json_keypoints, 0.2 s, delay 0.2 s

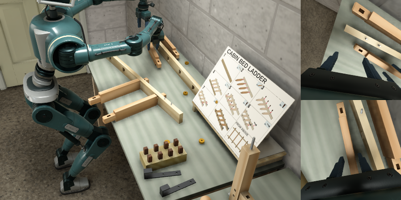R 573 61 66, 4 34 -94, 99 -12 0, 42. L 578 254 114, -4 -1 -100, 22 -97 0, 75. Base. Camera -48 -1542 964, 28 75 -60, 94 -35 0
{"right": {"points": [568.2, 21.0, 178.9, 542.2, 65.1, 66.0, 603.7, 57.8, 66.0]}, "left": {"points": [582.3, 255.3, 233.7, 588.5, 207.9, 113.8, 567.3, 300.5, 113.7]}, "base": [0.0, 0.0, 0.000]}

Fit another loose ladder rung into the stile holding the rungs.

{"right": {"points": [570.4, 35.5, 148.5, 544.6, 79.7, 35.6, 606.1, 72.4, 35.7]}, "left": {"points": [582.4, 255.1, 233.8, 588.5, 207.7, 113.9, 567.3, 300.3, 113.8]}, "base": [-0.1, -0.2, 0.000]}
